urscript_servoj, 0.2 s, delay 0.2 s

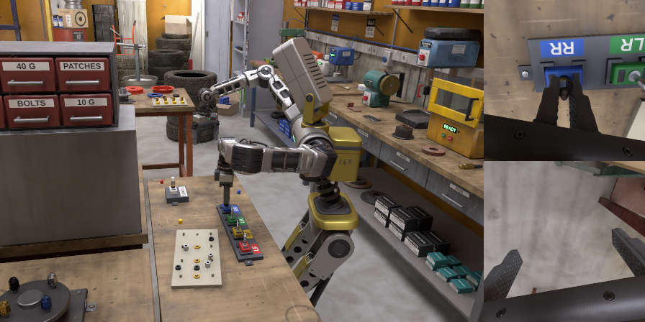R joints -41 136 26 87 -53 70 -114, 478 -355 132, 0 0 -100, 75 66 0, 110. L joints 105 37 -107 120 -83 77 -101, 356 109 61, -1 0 -100, 3 100 0, 13. Torso joints 396. Base. Camera 307 1503 757, 0 -93 -36, -100 -1 4
servoj([-0.7191, 2.3807, 0.4541, 1.5120, -0.9270, 1.2298, -1.9972]) # right
rq_move(0) # right
servoj([1.8341, 0.6383, -1.8628, 2.0929, -1.4437, 1.3510, -1.7585]) # left
rq_move(224) # left
set_torso([0.396])
set_base([0.000, 0.000, 0.0000])

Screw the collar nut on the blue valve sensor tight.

servoj([-0.7214, 2.3806, 0.4537, 1.5126, -0.9278, 1.2274, -1.9968]) # right
servoj([1.7982, 0.6469, -1.8262, 2.0952, -1.4691, 1.3737, -2.5870]) # left
rq_move(254) # left
set_torso([0.397])
set_base([0.000, 0.000, 0.0001])
